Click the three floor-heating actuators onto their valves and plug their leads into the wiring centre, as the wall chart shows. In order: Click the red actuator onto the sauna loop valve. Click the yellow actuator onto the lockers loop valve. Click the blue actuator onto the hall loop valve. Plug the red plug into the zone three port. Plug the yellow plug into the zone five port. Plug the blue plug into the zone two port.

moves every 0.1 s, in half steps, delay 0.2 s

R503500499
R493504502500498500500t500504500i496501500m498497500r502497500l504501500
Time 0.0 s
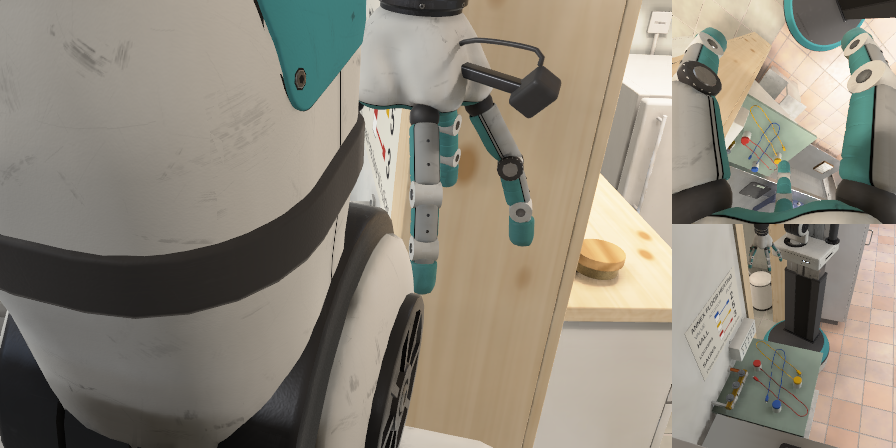C528 R518562371500600500402500522158t500410647i585472647m553573647r447573647l415472647e491455284

R481510506498494499500t500507500i493502500m496494500r504494500l507502500
R464518510496488499500t500510500i491503500m494492500r506492500l509503500
R451526516496482499500t500510500i491503500m494492500r506492500l509503500
R437534520494478498500t500508500i490503500m494492500r506492500l510503500
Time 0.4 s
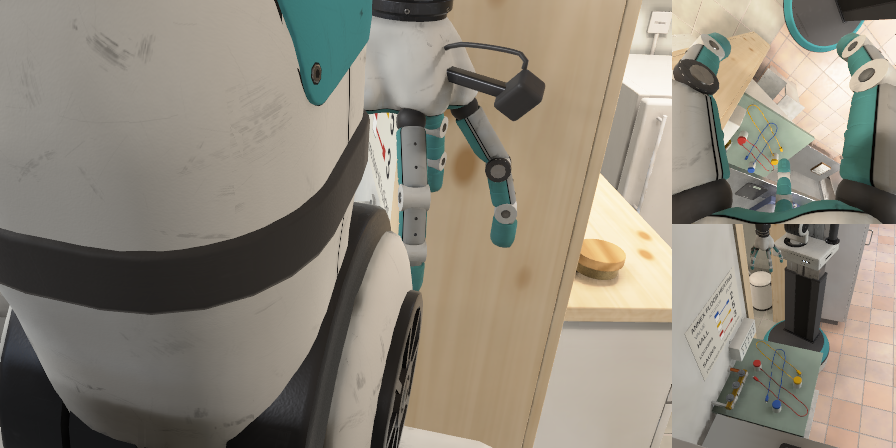C528 R513564373501600499401501517149t500418647i578474647m548567647r452567647l422474647e493454286

R425540524492476497500t500506500i496501500m498497500r502497500l504501500
R425540524494476498500t500505500i497501500m498497500r502497500l503501500
R435534521496480499500t500499500m499499500r501499500
R445528516496484499500t500505502i484506501m490486501r510486501l516506501
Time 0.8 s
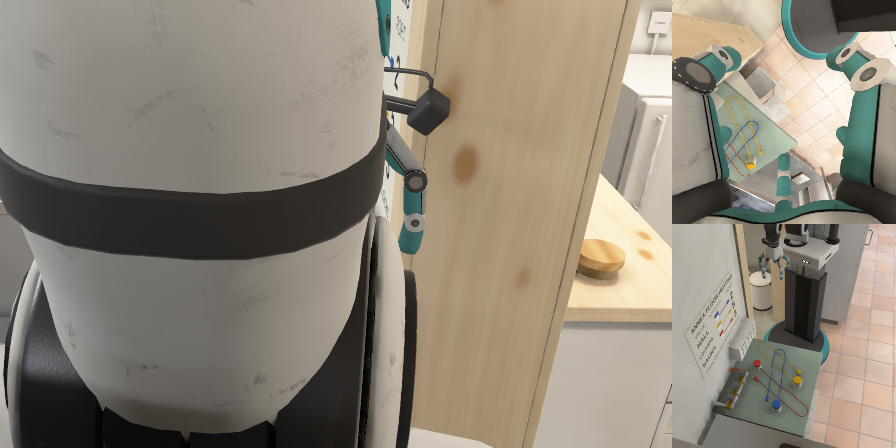C528 R498573378505600494400505499132t500427647i570477647m544560647r456560647l430477647e496453297

R455522512498486499500t500498500i500501500m500500499r500500499l500501500
R469516508499490502500t500501499i501500499m500501499r500501499l499500499
R481510506499494502500t500507499i492502499m495493499r505493499l508503499
R489506502t500520499i473508497m483477498r517477498l527508497
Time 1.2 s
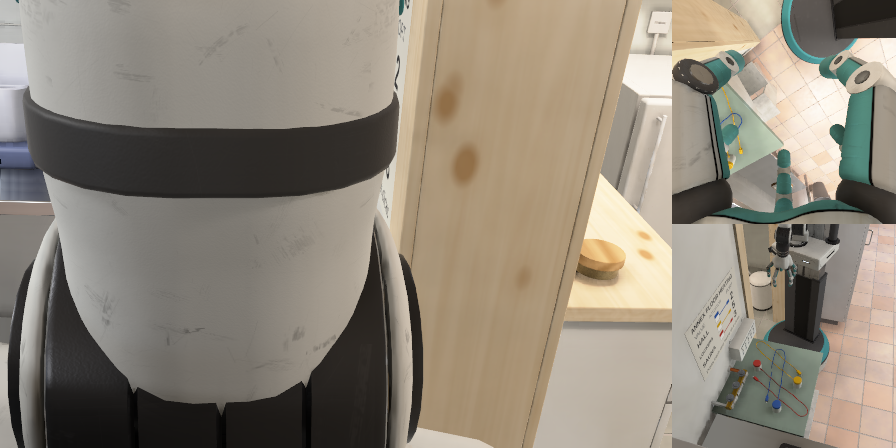C528 R487578381507599492401506489124t500428647i566479647m541556647r459556647l434479647e495453306

Rt500501500i500499500m501500500r499500500l500499500
Rt500492500i512496500m508510500r492510500l488496500
hold
hold
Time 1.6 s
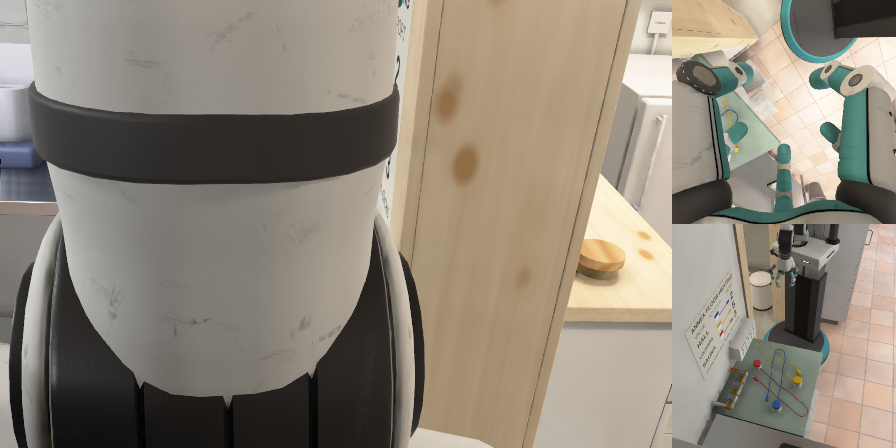C528 R486579381506599492401505487111t500434647i559480647m537550647r463550647l441481647e495453308

hold
hold
R505498498i501500500m500501500r500501500
hold
hold
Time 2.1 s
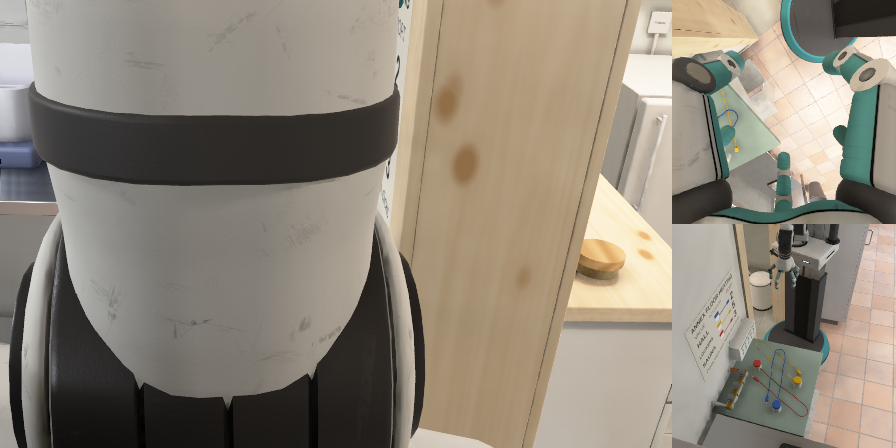C528 R486579381506599492401505487124t500429647i566478647m541556647r459556647l434479647e495453307

hold
R501498498 B501501500
B505505500
B512513500
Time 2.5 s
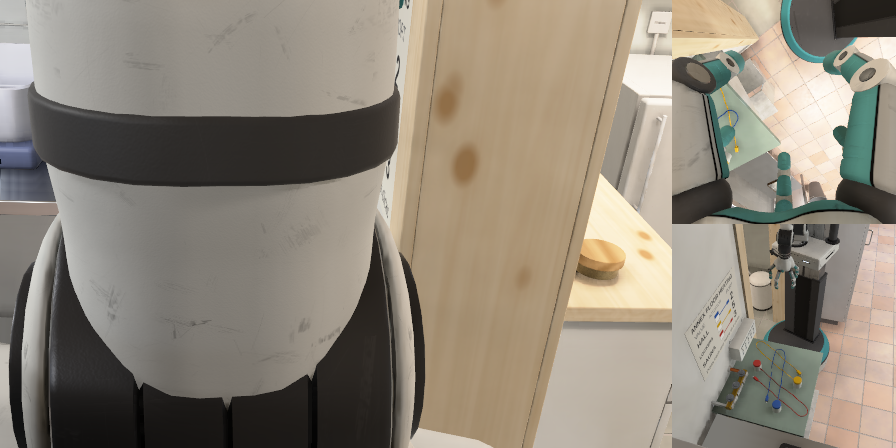C528 R486579381506599492401505487125t500429647i567478647m541557647r459557647l434479647e495453307

B521523500
B528531500
B534537500
B539542500
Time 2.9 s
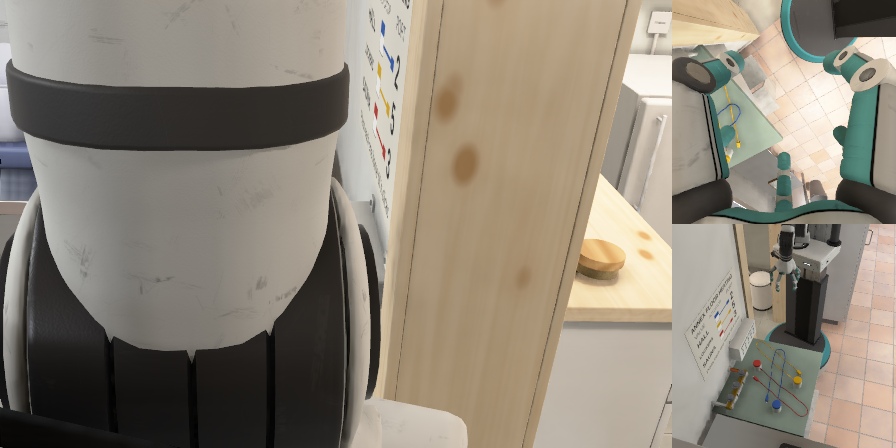C528 R477579393506600492401505487125t500429647i567478647m541557647r459557647l434479647e488453317

B542545500
B543547500
B543546500
B541544500
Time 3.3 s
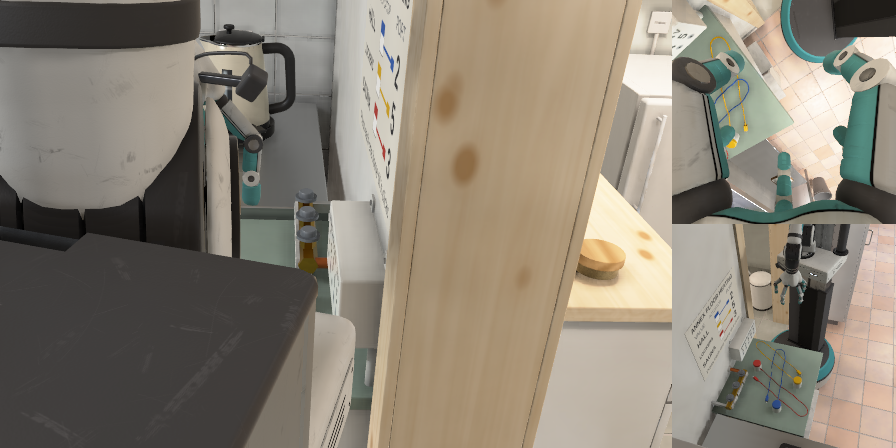C528 R464579413506599492401505487125t500429647i567478647m541557647r459557647l434479647e473453339

B538540500
B532535500
B526528500
B518520500
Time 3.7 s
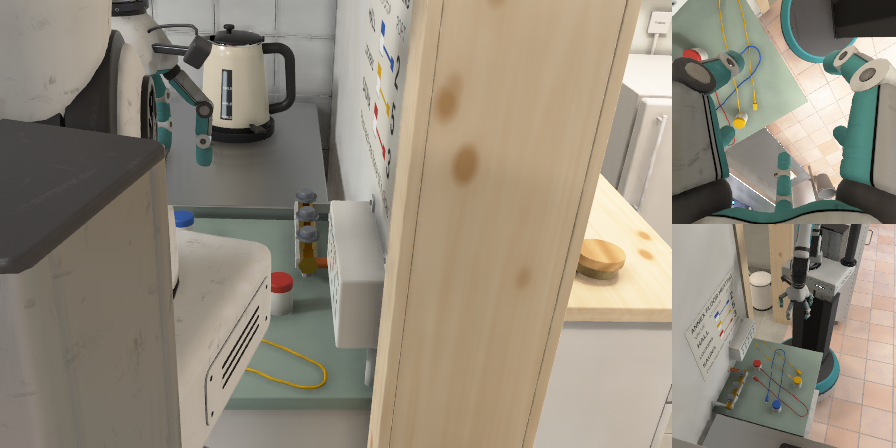C528 R450579434506599492401505487125t500429647i567478647m541557647r459557647l434479647e459453359

B510511500
hold
hold
hold
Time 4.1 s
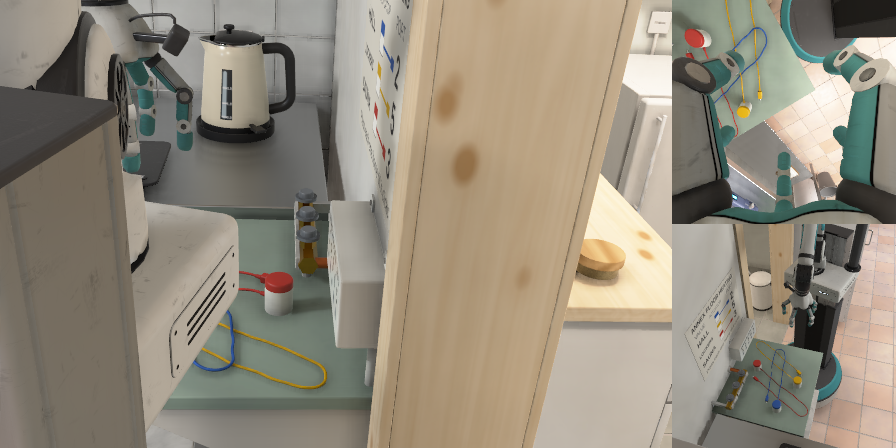C528 R445579440506599492401505487125t500429647i567478647m541557647r459557647l434479647e454453365

hold
hold
hold
hold
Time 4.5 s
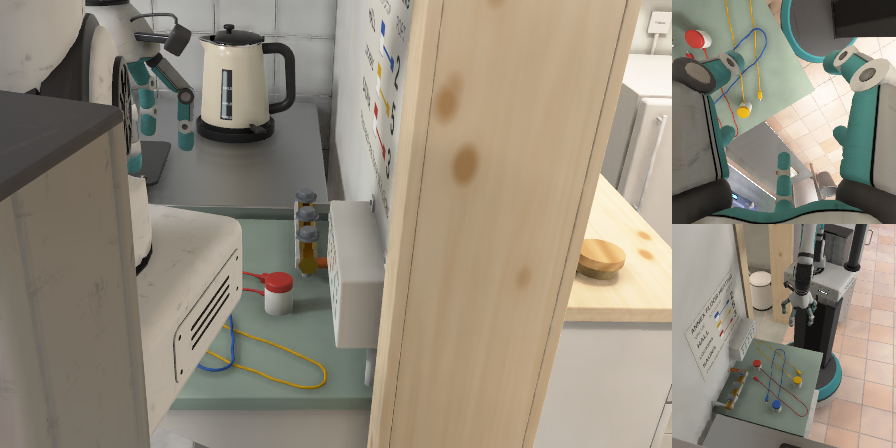C528 R445579439506599492401505487125t500429647i567478647m541557647r459557647l434479647e454453366

hold
R511508506500504500500t500504500i497501500m498498500r502498500l503501500
R520522516499510497500t500507500i494502500m496495500r504495500l506502500
R531536526497516497500t500510500i491503500m495492500r505492500l509503500
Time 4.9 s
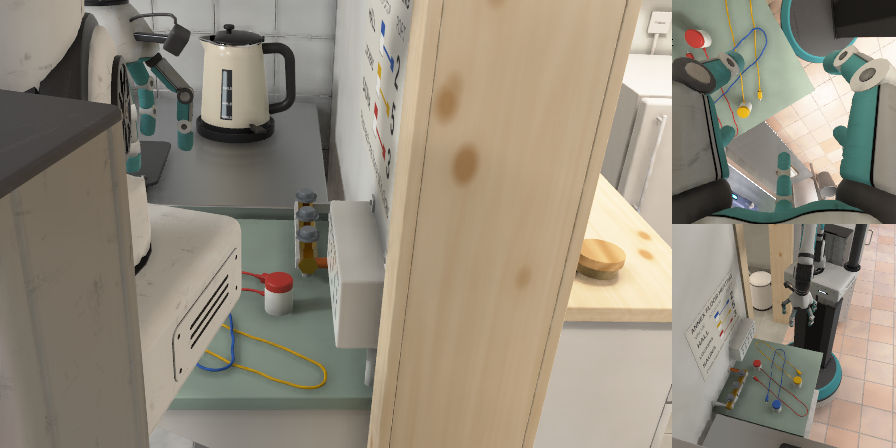C528 R446580440506599492401505489124t500430647i566478647m541557647r459557647l434479647e454453367

R540544536498520495500t500509500i490503500m494491500r506491500l510503500
R551556546500524494500t500507500i489504500m494491500r506491500l511503500
R560566552502526494500t500505500i489504500m493491500r507491500l511504500
R565572555504528495500t500505500i489504500m493490500r507490500l511504500
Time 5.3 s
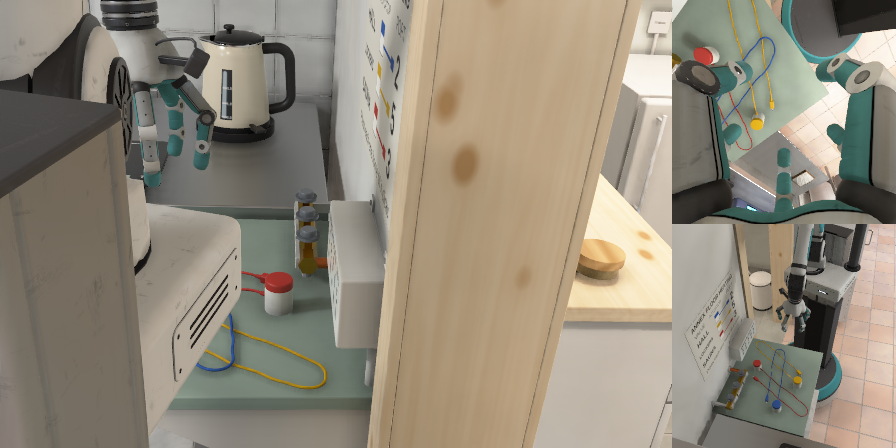C528 R456592450508599489401509506098t500442647i553483647m533546647r467546647l447483647e454456382

R567574556505528493500t500506500i489503500m493490500r507490500l511504500
R565574555506528494500t500508500i489503500m493490500r507490500l511504500
R565572555508526495500t500509500i495502500m497496500r503496500l505501500
R565572555511524493500t500510500i495502500m497496500r503496500l505501500
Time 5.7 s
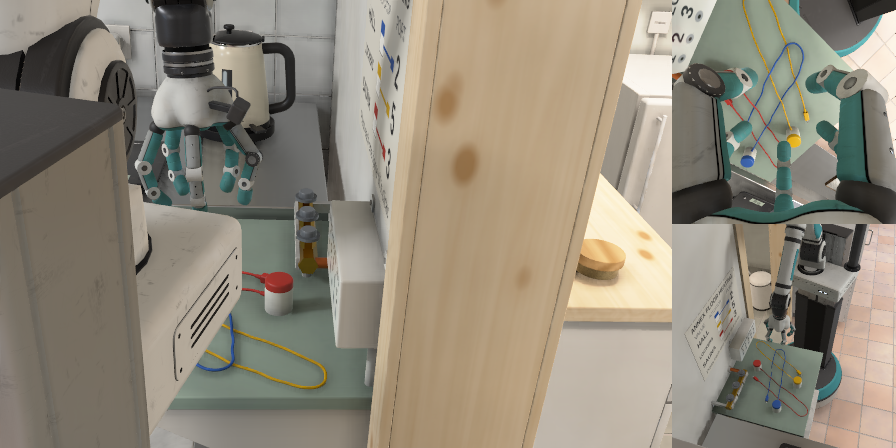C528 R468606461510599489404512525077t500449647i542486647m526535647r474535647l458487647e458465403

R565572555513524494500i496501500m498497500r502497500
R558568551512522496500t500506500l503501500
R552564544512518496500t500504499i495502499m497496499r503496499l505502499
R541556534510514497500t500510497i487504496m492489496r508489496l513505496
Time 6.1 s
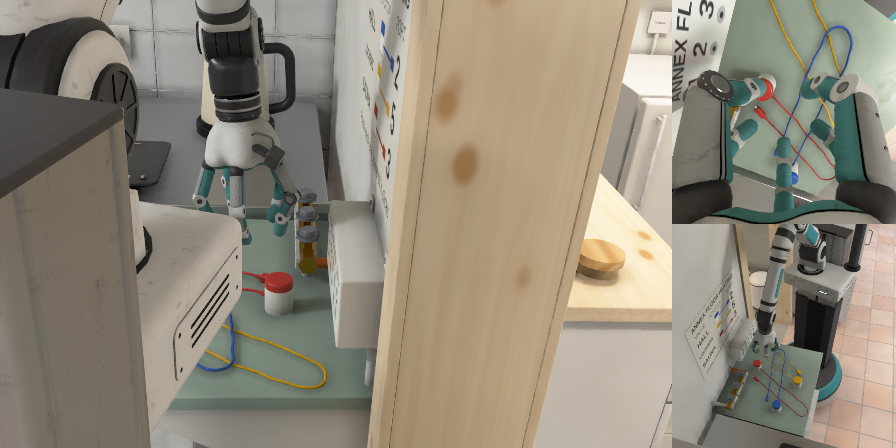C528 R482623473511599494410513542063t500459647i537488647m523531647r477531647l463488647e465477419

R530548524507510498500t500502500i501500500m500501500r500501500l499500500
R517538512507506498500i504499501m502503501r498503501l496499501
R505528504
R503512499
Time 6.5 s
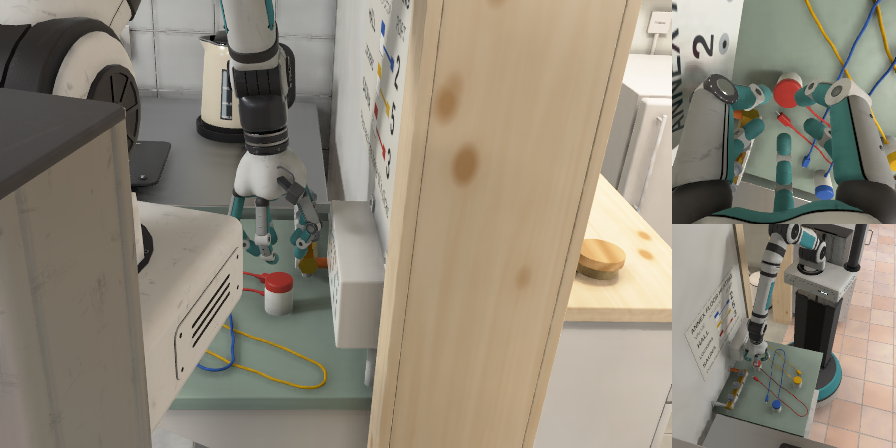C528 R488634480512599498414512550055t500463646i533489646m520528646r479528646l466489646e470486426

R501502498
hold
hold
hold
hold
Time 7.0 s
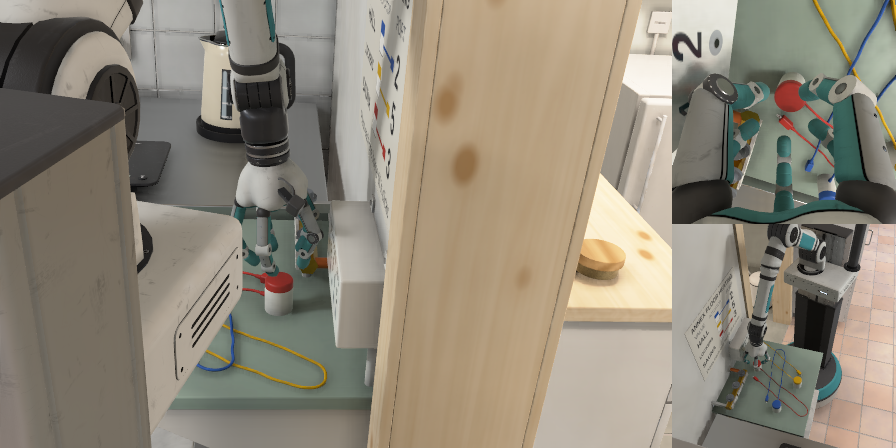C528 R488636480513599499414512550059t500463647i536488646m522530646r478530646l464489646e470487427

R503508492
R502518488
R502528488
R501534492500500500500
R500532494
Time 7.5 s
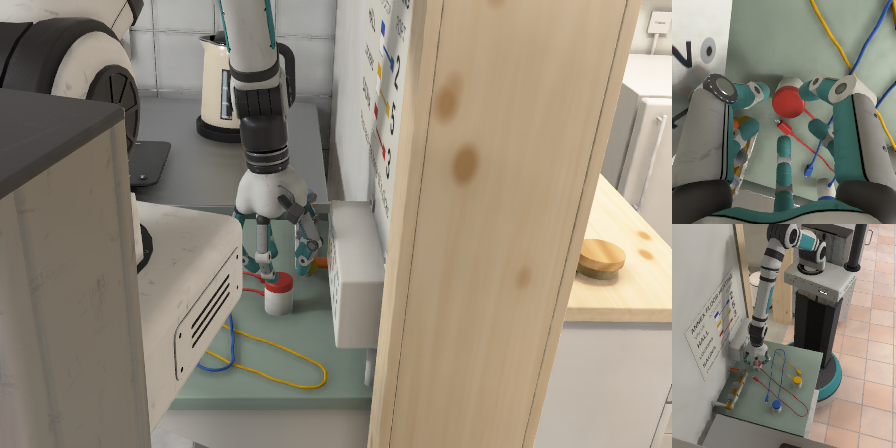C528 R488640478513599499414512550059t500463647i536488646m522530646r478530646l464489646e470490429

R501526496
R501518496
R501510498
R501504498
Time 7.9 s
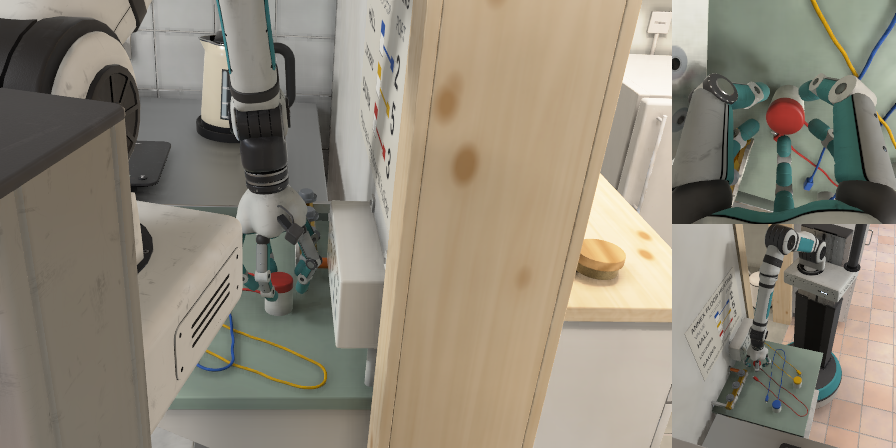C528 R488646478513599498414512550059t500463647i536488646m522530646r478530646l464489646e471494432

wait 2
Rt500502500i499500500m499499500r501499500l501500500
Rt500506500i495501500m497496500r503496500l505501500
Rt500509500i492503500m495493500r505493500l508502500
Rt500511500i490503500m494492500r506492500l510503500
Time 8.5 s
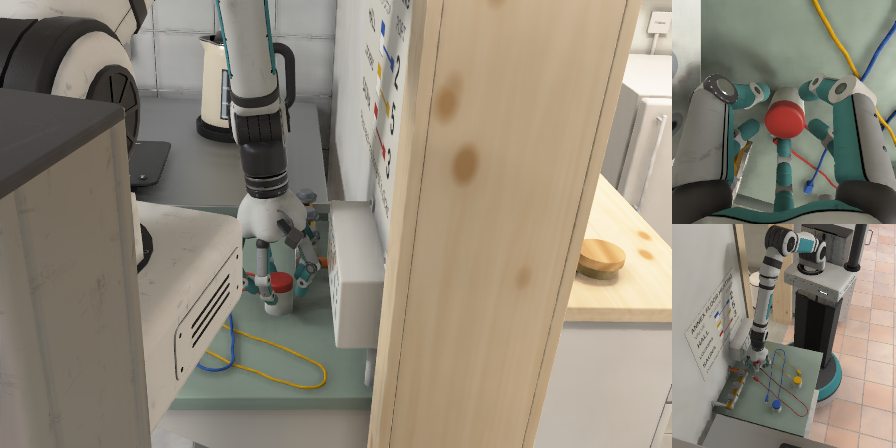C528 R488647478513599498414512550055t500465647i535489646m521529646r479529646l465489646e471495432

Rt500506500i489504500m494491500r506491500l511504500
Rt500506500i495502500m497496500r503496500l505502500
Rt500500499i500500499m501500500r500499500l505502500
Rt500514493i482506491m489485491r511486491l516505491
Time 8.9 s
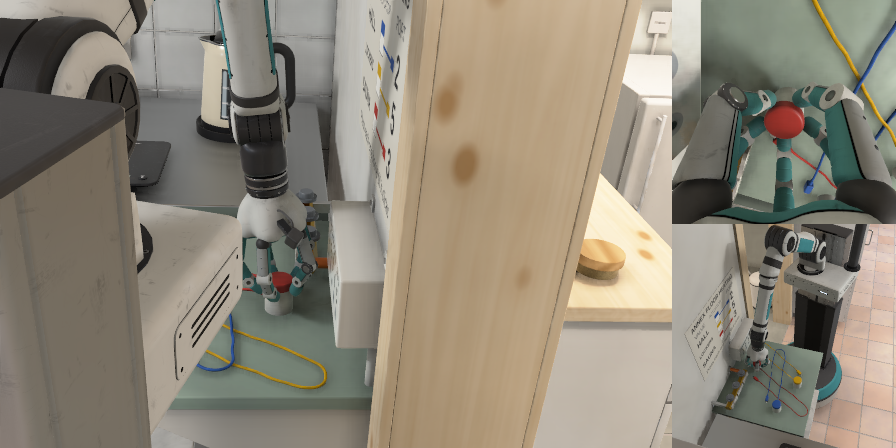C528 R488647478513599498414512550039t500473648i527491648m516523648r484522647l475492647e471494432

Rt500524486i468510480m481473480r519474480l530510480
Rt500524487i468510480m480472479r519474480
Ri468510479m480472479r519474480l529509480
Rt500523487
hold
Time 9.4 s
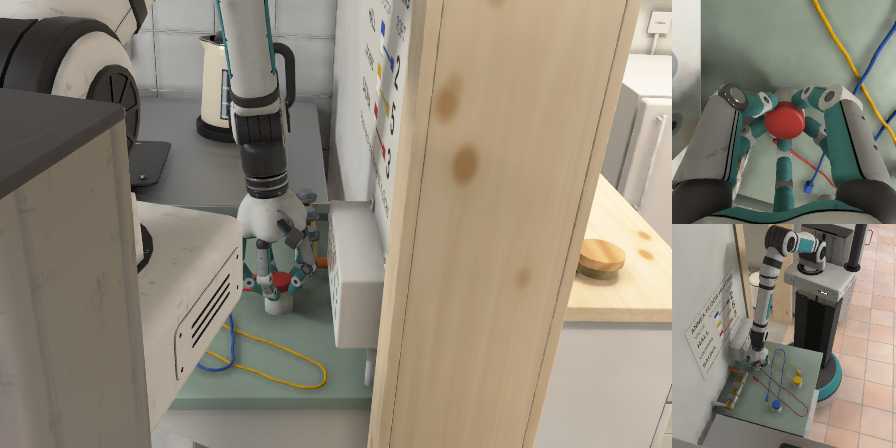C528 R488647478513599498414512550035t500475646i525492646m516522646r485521646l477493646e471495432

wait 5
R501484498
R501468498
R499450496
R497438501t500524486i466511477m479470477r520472478l531509479
R493426519498504499500t500527484i463512473m477467473r523469474l534511475
